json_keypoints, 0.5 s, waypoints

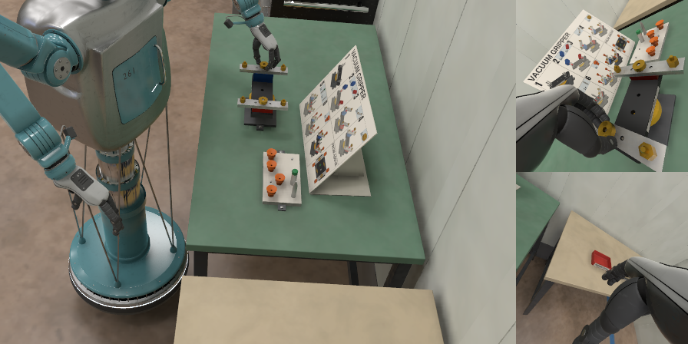R 339 -455 1153, 0 0 -100, 100 0 0, 96, tips 15 -12 123, 21 106 124, 4 106 125. L 300 445 1002, 0 0 -100, -99 12 0, 24, tips 15 -27 124, 21 -67 126, 4 -67 126. Base. Camera 973 -1061 2198, -27 63 -72, 88 47 8
{"right": {"points": [338.5, -455.4, 1273.0, 280.5, -455.3, 1153.0, 396.5, -455.2, 1153.0], "thumb": [15.0, -12.0, 123.1], "index": [21.2, 105.6, 124.3], "middle": [4.0, 106.3, 125.3]}, "left": {"points": [300.8, 444.3, 1121.5, 278.5, 447.3, 1001.6, 322.5, 442.2, 1001.4], "thumb": [14.7, -27.5, 124.3], "index": [21.1, -66.6, 125.8], "middle": [4.2, -67.0, 125.6]}, "base": [0.0, 0.0, 0.000]}

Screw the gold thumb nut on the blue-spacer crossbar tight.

{"right": {"points": [338.3, -455.3, 1273.1, 280.4, -455.2, 1153.1, 396.4, -455.2, 1153.2]}, "left": {"points": [300.0, 445.2, 1121.4, 276.8, 447.3, 1001.5, 322.8, 442.9, 1001.4], "thumb": [15.0, -25.9, 124.1], "index": [21.8, -67.6, 125.7], "middle": [4.1, -68.0, 125.7]}, "base": [-0.1, 0.2, 0.000]}
